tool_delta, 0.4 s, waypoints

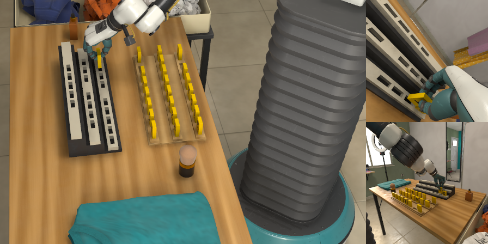R -193 1240 1513, -3 97 25, -98 2 -20, 6, tips 15 35 124, 24 56 125, 7 56 125, -10 42 56, -22 42 51. Base. Camera 1322, 4 71 70, 100 -6 0

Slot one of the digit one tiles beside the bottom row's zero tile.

R502499505498498498494t501513496i499493498m499494497r500500500l501500500 B500500500
